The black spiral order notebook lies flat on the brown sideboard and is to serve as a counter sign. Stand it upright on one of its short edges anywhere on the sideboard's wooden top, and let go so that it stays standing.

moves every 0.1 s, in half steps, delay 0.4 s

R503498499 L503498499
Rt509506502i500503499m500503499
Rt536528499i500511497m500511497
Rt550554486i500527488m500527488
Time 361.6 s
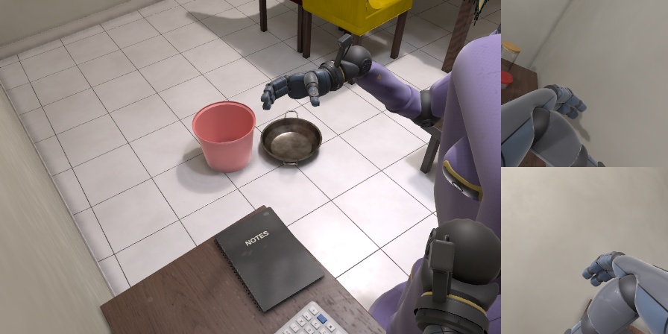C547 R514637420468496405406517530083t517489604i526592607m507592607e605686468 L525609270413520456454492588083t517511604i526408607m507408607e556673308

R502496501t539573469i500527486m500527486
Rt503575459i500521486m500521486
Rt483552470i500511491m500511491
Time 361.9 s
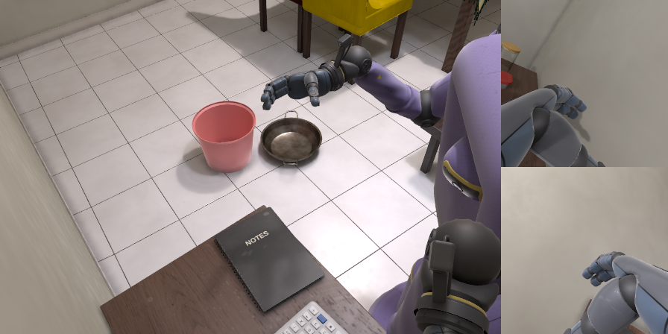C547 R514637420468496405406517530083t522492605i526593606m507593606e605686468 L525609269413521456454492588083t517511604i526408607m507408607e557674308

Rt483523488i500508492m500508492
Rt490506498i500502498m500502498
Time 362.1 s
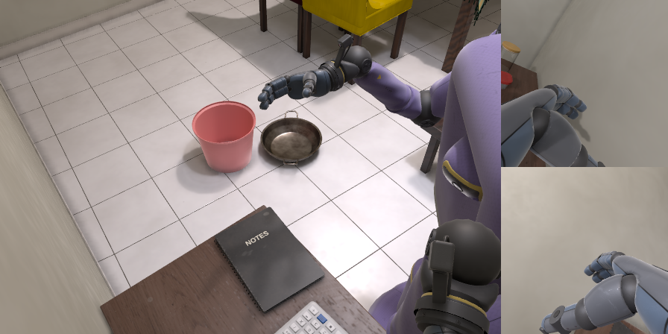C547 R514637420468496405406517530071t561524600i526610600m507610600e605686468 L525609269413521456454492588083t517511604i526408607m507408607e557674308

Rt500499501i500488509m500488509
Rt502497502i500468516m500468516
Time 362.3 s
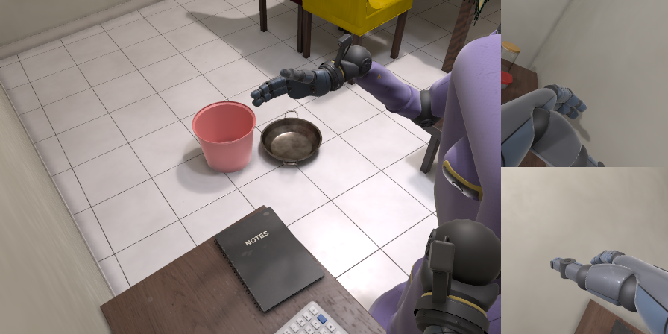C547 R514637420469496405406517530034t569573570i526623592m507623592e605686468 L525609269413521456454492588083t517511604i526408607m507408607e557674308

Rt504496503i500462513m500462513
Rt503497502i500467506m500467506
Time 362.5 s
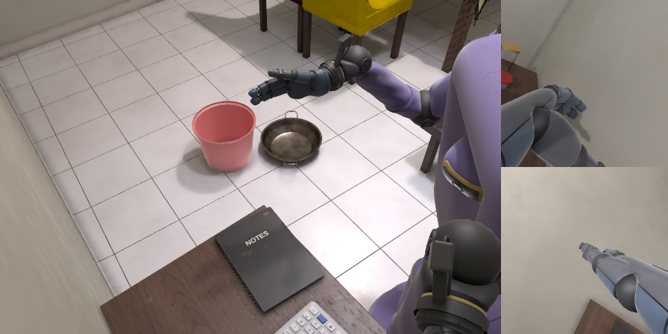C547 R514637420469496405406517530025t557585564i526626588m507626588e605686468 L525609269413521456454492588083t517511604i526408607m507408607e557674308

hold
Rt501499501i500489499m500489499
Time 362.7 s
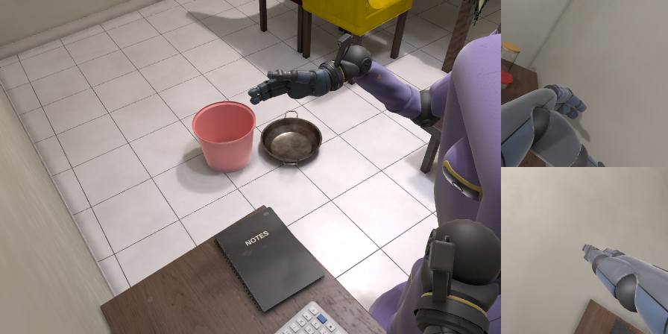C547 R514637420468496405406517530019t555585565i526620593m507620593e605686468 L525609269413521456454492588083t517511604i526408607m507408607e557674308

hold
hold
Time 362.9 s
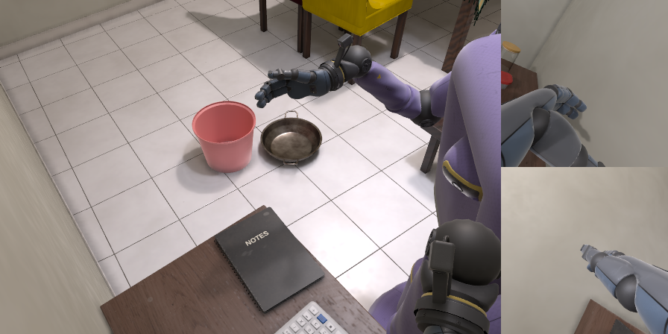C547 R514637420469496405406517530000t557583567i526594603m507594603e605686468 L525609269413521456454492588083t517511604i526408607m507408607e557674308

hold
R502496496496498498500
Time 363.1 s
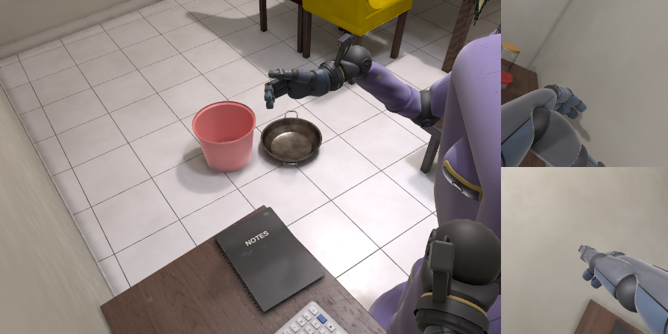C547 R514637420469496405406517530000t558582567i526582603m507582603e605686468 L525609269413521456454492588083t517511604i526408607m507408607e557674308

R501494492492496499500
R500492489486494497500e494498498
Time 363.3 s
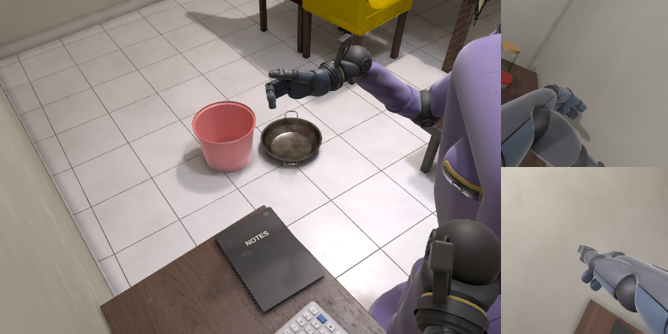C547 R514637420468496405406517530000t559581568i526579602m507579602e605686468 L525609269413521456454492588083t517511604i526408607m507408607e557674308

R499488487479492494500e492498499
R499484482473490491500e488498497
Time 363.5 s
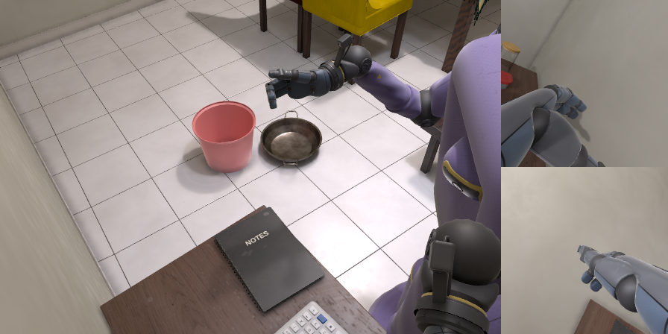C547 R514637420469495405406518530000t559581568i526578602m507578602e604686468 L525609269413521456454492588083t517511604i526408607m507408607e557674308

R498482478470486490500e487496495
R496478479464484488500e486496492
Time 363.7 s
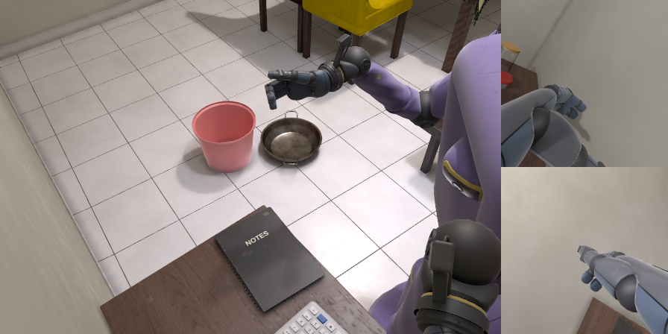C547 R514637419470493405406519528000t559581568i526578602m507578602e604686468 L525609269413521456454492588083t517511604i526408607m507408607e557674308

R494476478457482483500e484496491
R492476477453480479500e480496490 L502498501
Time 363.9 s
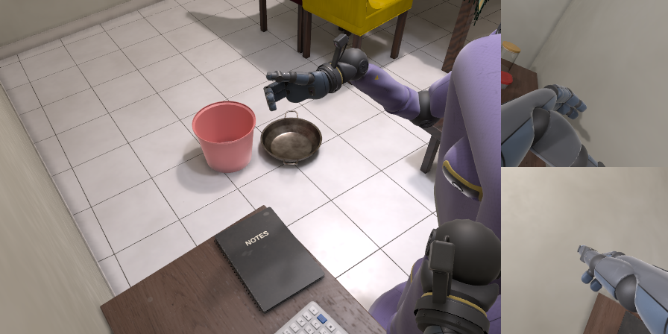C547 R513635417474483405406526521000t559581568i526578602m507578602e603686468 L525609269413521456454492588083t517511604i526408607m507408607e556674308

R489474480449480477500e480496490
R486474481446478474500e479494487
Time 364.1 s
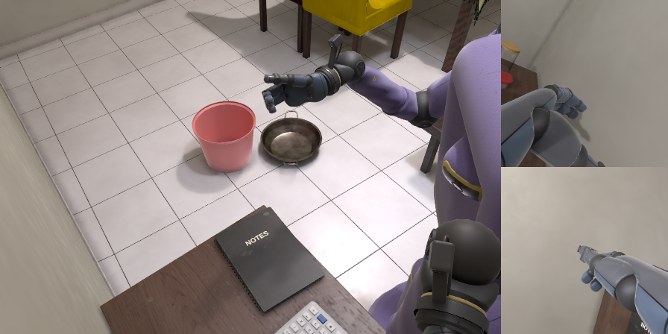C547 R513632414479471407406532511000t559581568i526578602m507578602e602685467 L525609269413521456454492588083t517511604i526408607m507408607e557673308

R481474484443478470500e477492487
R476476486439476464500e476492486
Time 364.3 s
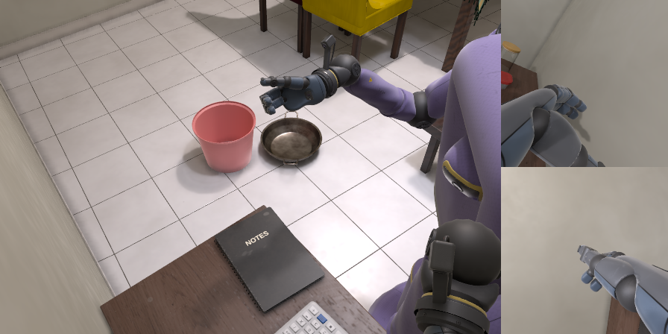C547 R512629412483456412409541498000t559581568i526578602m507578602e600685466 L525609269413521456454492588083t517511604i526408607m507408607e557674308

R470482490436476461500e476492486
R464486494435476458500e474490485
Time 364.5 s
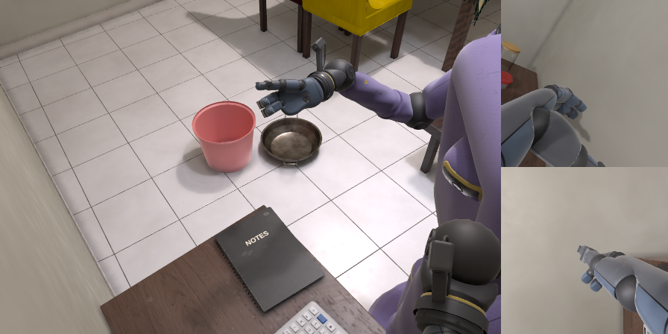C547 R510627411484445418412546486000t559581568i526578602m507578602e599684465 L525609270413521456454492588083t517511604i526408607m507408607e556674308

R459492494433474453500e474490483
R453498494432474451500e473488482
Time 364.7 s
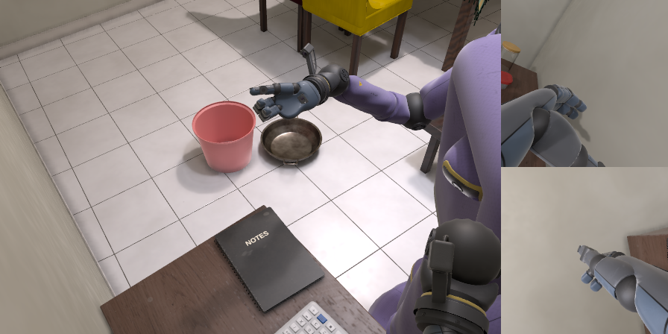C547 R508624409483430431420551467000t559581568i526578602m507578602e596684464 L525609269413521456454492588083t517511604i526408607m507408607e557673308

R448508496431474446500e473488482
R444518494432474444500e473488482
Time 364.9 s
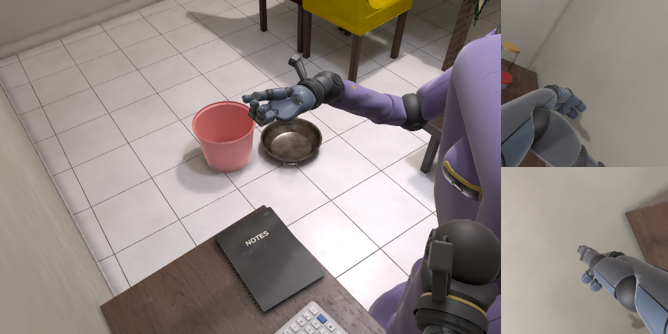C547 R503622409475415453436551443000t559581568i526578602m507578602e593682462 L525609269413521456454492588083t517511604i526408607m507408607e556674308

R441530491432476440500e473486482
R441540487432476438500e473484481
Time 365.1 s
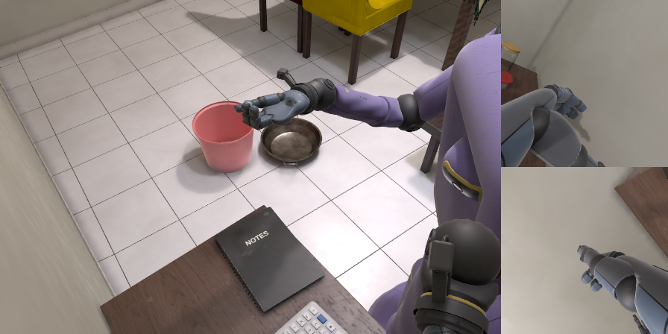C547 R497622408462412472452544424000t559581568i526578602m507578602e590681460 L525609269413521456454492588083t517511604i526408607m507408607e556673308

R445548482435478437500e473484481
R446558478438482436500e474482483
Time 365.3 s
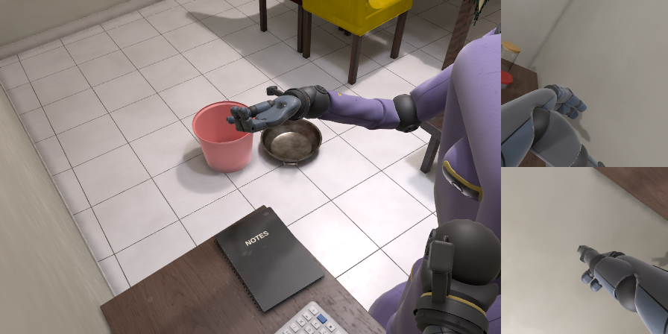C547 R492623408450414486464535413000t559581568i526578602m507578602e588681459 L525609269413521456454492588083t517511604i526408607m507408607e556674308

R450566475438484436500
R457570472440484435500
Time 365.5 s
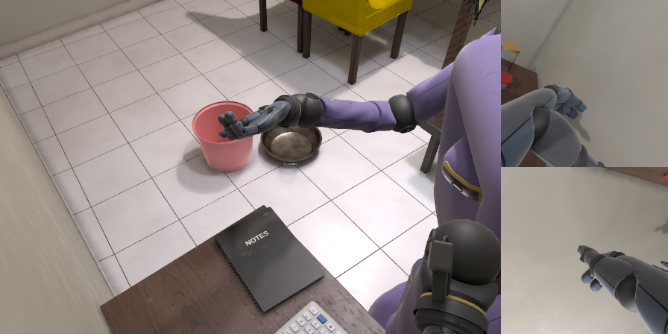C547 R483629407428431504482513402000t559581568i526578602m507578602e584678456 L525609269413521456454492588083t517511604i526408607m507408607e556673308

R465576469443486434500
R472576467446490435500
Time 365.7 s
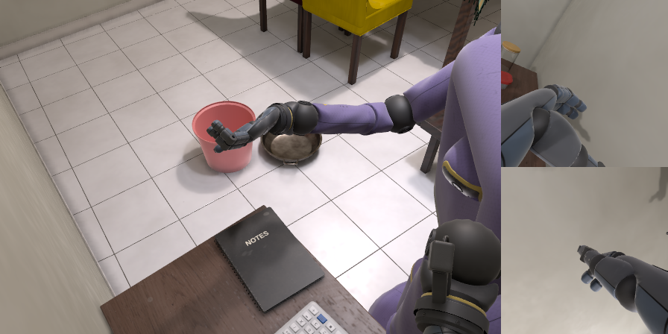C547 R476636405413452512490492401000t559581568i526578602m507578602e582677454 L525609269413521456454492588083t517511604i526408607m507408607e556673308

R479576466448492436500
R488574465451494439500e480484481
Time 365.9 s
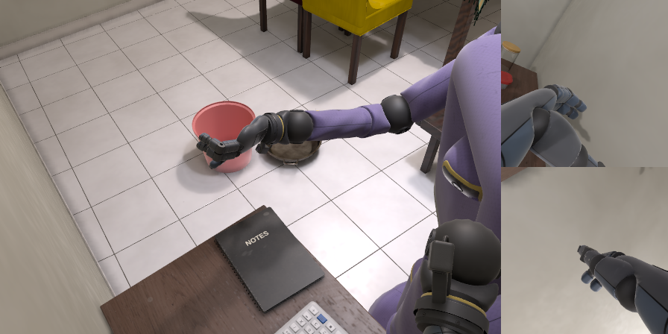C547 R472642403405472515492477403000t559581568i526578602m507578602e580676453 L525609269413521456454492588083t517511604i526408607m507408607e557673308

R495570464455498441500
R502566464461500443500
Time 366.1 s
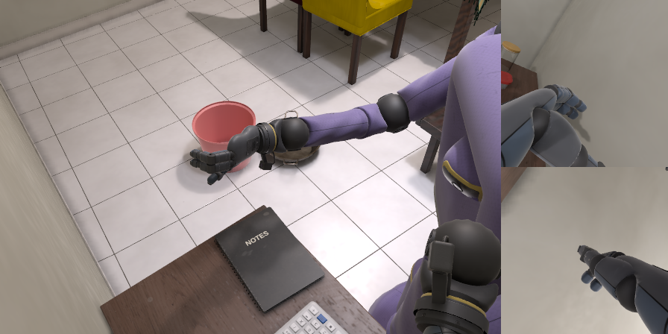C547 R467654398401506512487456411000t559581568i526578602m507578602e577673451 L525609269413521456454492588083t517511604i526408607m507408607e557674308

R506560468464500446500
R511556472466502450500
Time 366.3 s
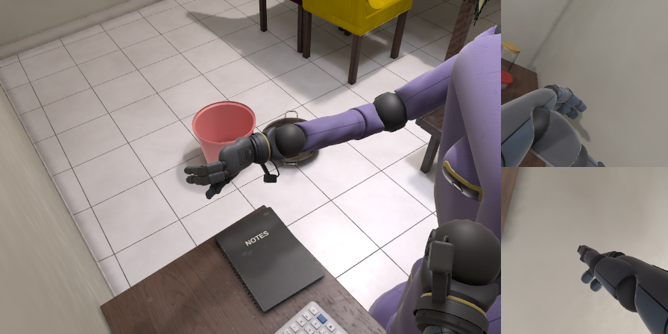C547 R465663394405531506477444420000t559581568i526578602m507578602e575671449 L525609269413521456454492588083t517511604i526408607m507408607e557674308

R515548474471502454500e484482491
R516542476474502457500e484480496
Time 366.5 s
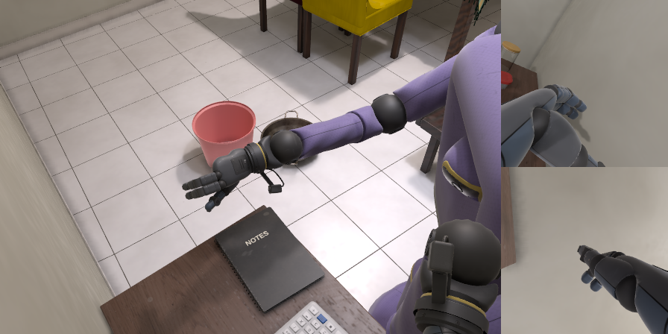C547 R465671390414551500464439429000t559581568i526578602m507578602e573670447 L525609269413521456454492588083t517511604i526408607m507408607e556673308

R516536483478504463500e485484494
R516528483481504466500e489488491
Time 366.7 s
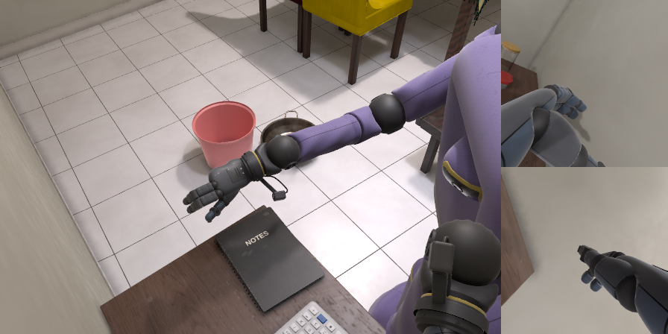C547 R466679387425566493452439437000t559581568i526578602m507578602e572669445 L525609269413521456454492588083t517511604i526408607m507408607e556673308

R515522484485504472500e490488492
R513516488487504478500e492488493 L504496502
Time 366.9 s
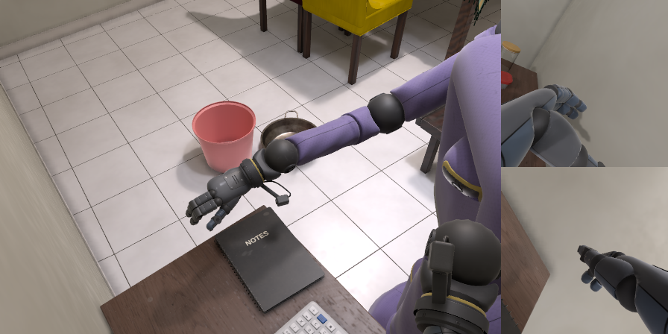C547 R468684384437577486441442444000t559581568i526578602m507578602e570667445 L525609269413521456454492588083t517511604i526408607m507408607e557673308

R512512492490502483500e493492495
R509508495494502489500e495494496
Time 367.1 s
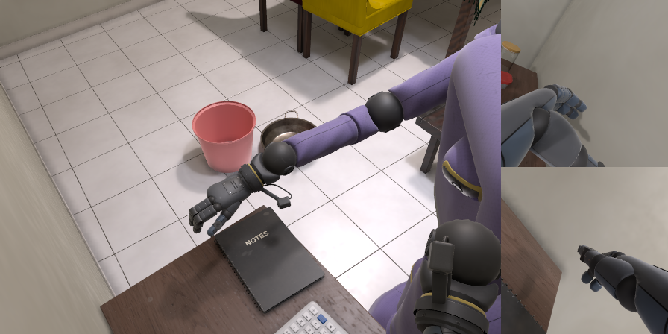C547 R470688381447583482433446449000t559581568i526578602m507578602e569666444 L525609269413521456454492588083t517511604i526408607m507408607e556674308

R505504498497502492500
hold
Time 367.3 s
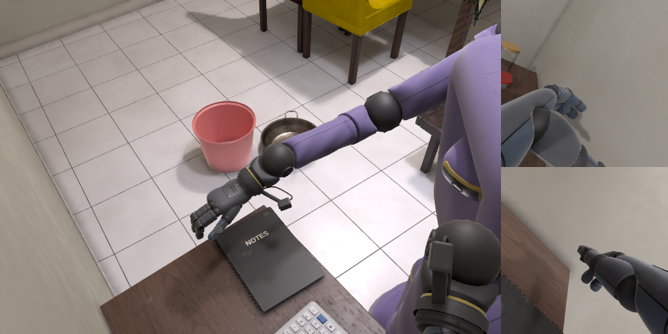C547 R471690380455586478428450452000t559581568i526578602m507578602e569665443 L525609269413521456454492588083t517511604i526408607m507408607e557673308

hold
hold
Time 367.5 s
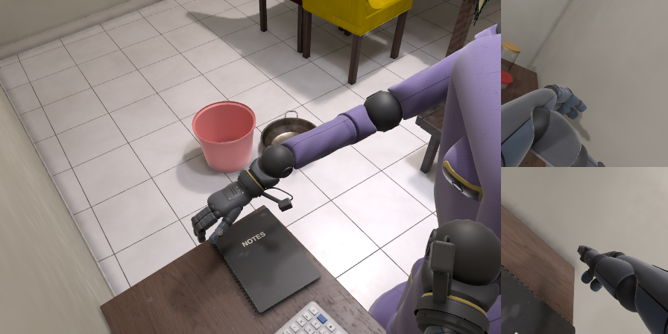C547 R472692379459588476425452454000t559581568i526578602m507578602e568665443 L525609269413521456454492588083t517511604i526408607m507408607e556673308

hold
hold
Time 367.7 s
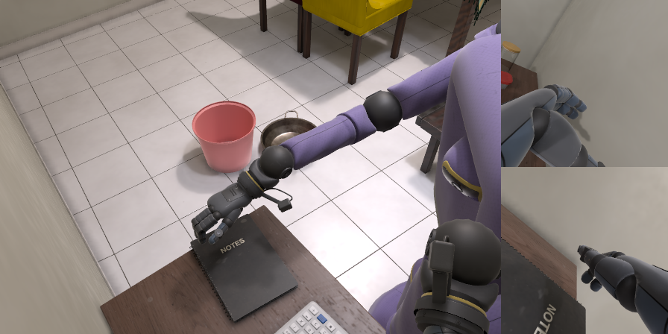C547 R472692379460589476424453455000t559581568i526578602m507578602e568664443 L525609269413521456454492588083t517511604i526408607m507408607e556673308

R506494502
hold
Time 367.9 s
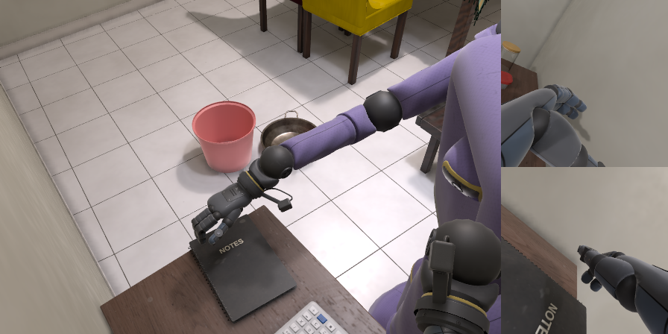C547 R472692379460588476424453455000t559581568i526578602m507578602e568664443 L525609269413521456454492588083t517511604i526408607m507408607e556673308

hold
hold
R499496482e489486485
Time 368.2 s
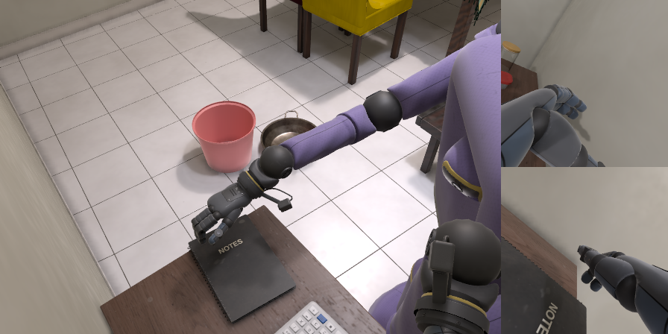C547 R472692379460588476424453455000t559581568i526578602m507578602e568664443 L525609269413521456454492588083t517511604i526408607m507408607e556673308

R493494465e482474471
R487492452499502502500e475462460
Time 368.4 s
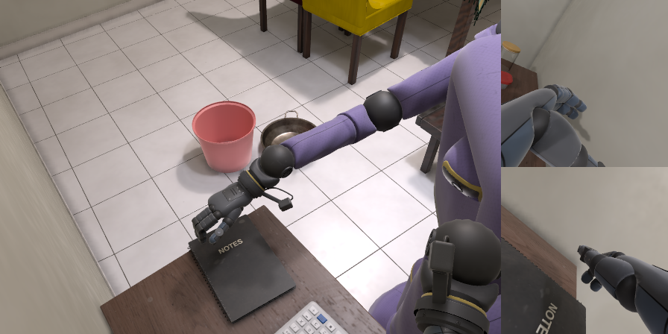C547 R472692379460588476424453455000t559581568i526578602m507578602e568665443 L525609269413521456454492588083t517511604i526408607m507408607e556673308

R485494446e473456450
R487494452500502500500e477458450
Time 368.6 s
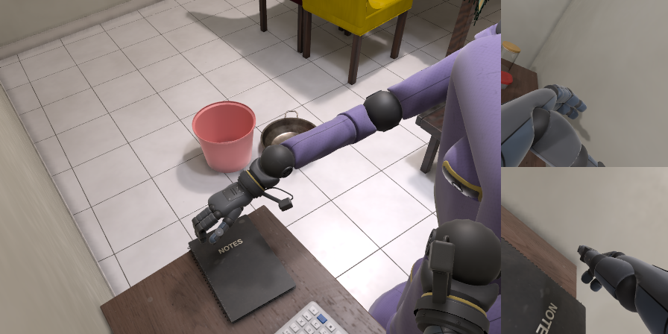C547 R472692379460588476424453455000t559581568i526578602m507578602e568664442 L525609269413521456454492588083t517511604i526408607m507408607e556673308

R491494464e483464456
R497494481500502500500e492478473
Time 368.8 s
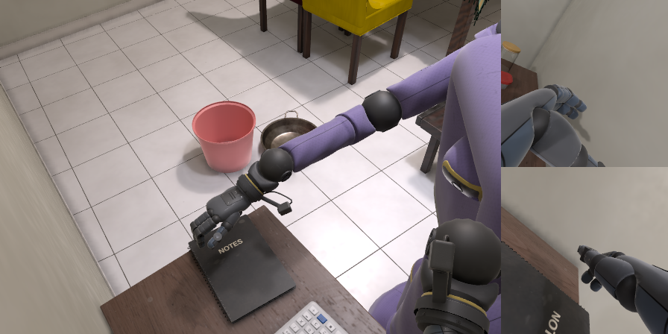C547 R471691374460588476424453455000t559581568i526578602m507578602e565660438 L525609269413521456454492588083t517511604i526408607m507408607e557673308

hold
hold
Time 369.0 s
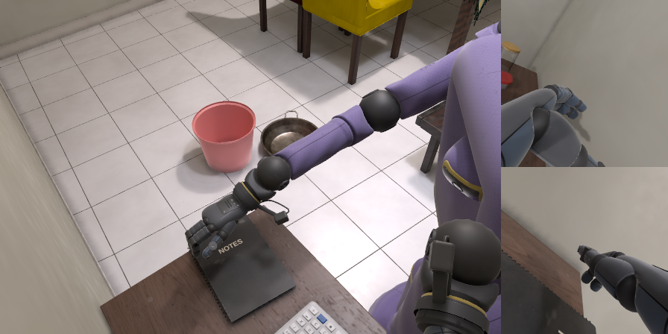C547 R469691368460588476424453455000t559581568i526578602m507578602e563656433 L525609269413521456454492588083t517511604i526408607m507408607e557673308

hold
hold
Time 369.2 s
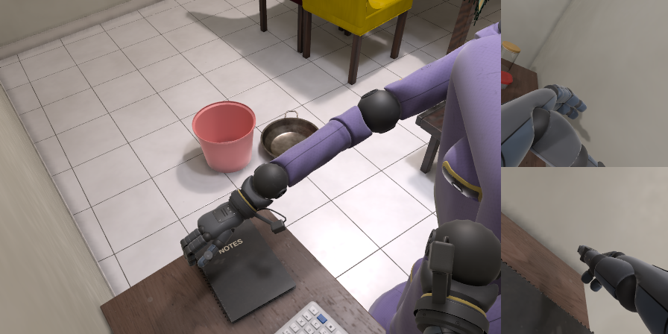C547 R467691364460588476424453456000t559581568i526578602m507578602e562653430 L525609269413521456454492588083t517511604i526408607m507408607e556673308

R504498502 L502498501e500504511
R504510502e504522491 L504502495497498501500e492508583
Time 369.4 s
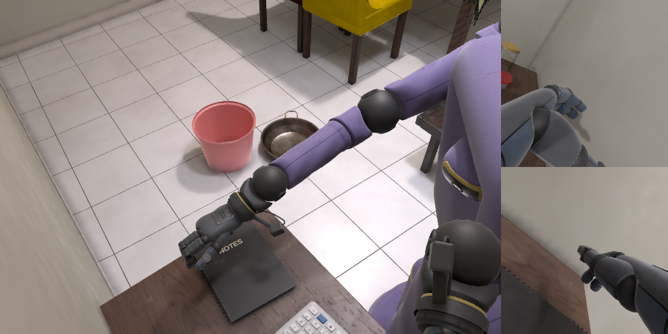C547 R467691364460588476423453456000t559581568i526578602m507578602e562653430 L525609269413521456454492588083t517511604i526408607m507408607e556673308

R504528502e508552486 L525498460489484500500e475492667
R504542502e508570486 L493538501497498497500e494490705
R504536502e507570488 L468564537506510496500e509514637
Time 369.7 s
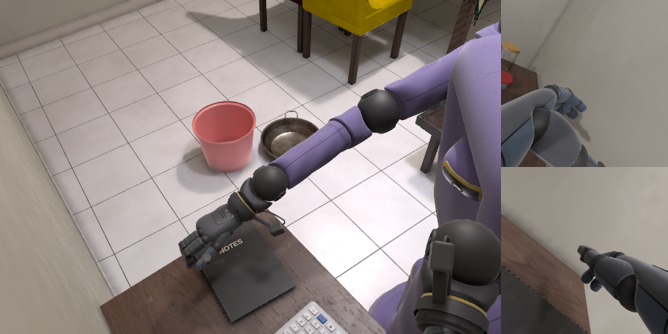C547 R467691364460588476423453456000t559581568i526578602m507578602e562653430 L525609269413521456454492588083t517511604i526408607m507408607e556674309

R504520502e507556488 L478548528505506498500e508526551
Re505528487 Le500516506
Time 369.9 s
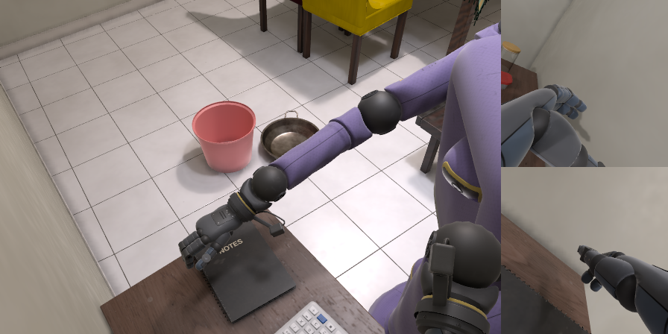C547 R467693364460588476423453456000t559581568i526578602m507578602e563659429 L526610267413520454452493588083t517511604i526408607m507408607e554673326

R505492498 L503500499500500500500
hold
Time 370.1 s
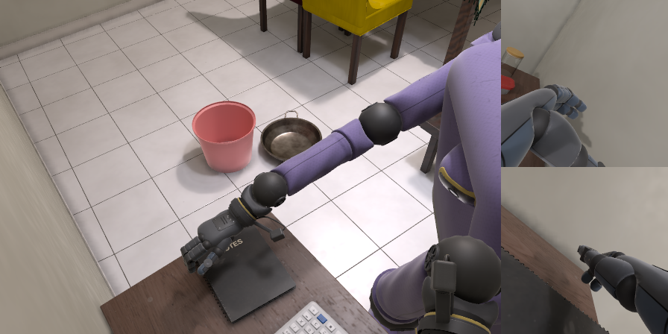C547 R467698364460588476423453456000t559581568i526578602m507578602e564667428 L523616269413522455453494588083t517511604i526408607m507408607e555674343

R504500502
R502500501500498500500
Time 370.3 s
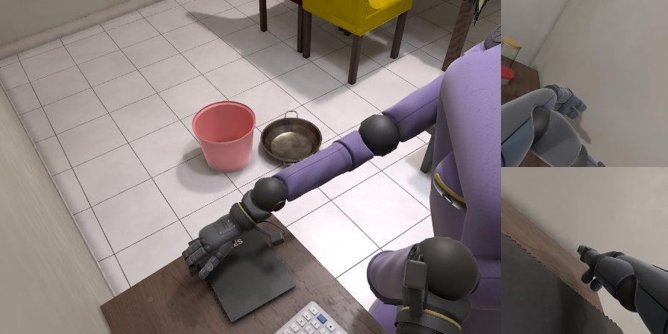C547 R467700364459588476423453456000t559581568i526578602m507578602e565671426 L522620270413523455453494588083t517511604i526408607m507408607e555676343

R502500501
R502510501
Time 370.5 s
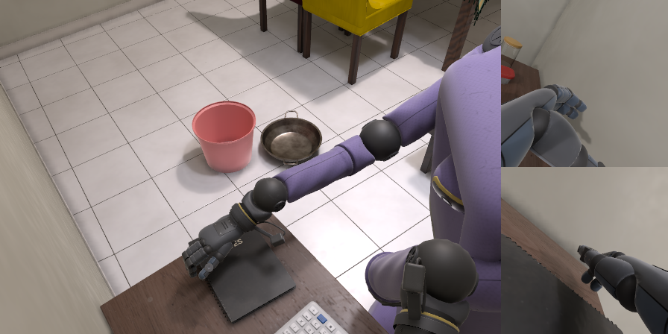C547 R467699364459588476423453456000t559581568i526578602m507578602e565671426 L522620270413522456453494588083t517511604i526408607m507408607e555676343

R504520502
R506522502
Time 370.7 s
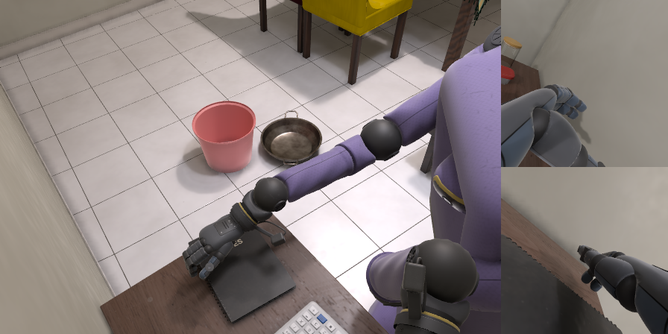C547 R467700364459588476423453456000t559581568i526578602m507578602e565671426 L522620270413523456453494588083t517511604i526408607m507408607e555676343

R509520506e497500507
R514510508e501506518
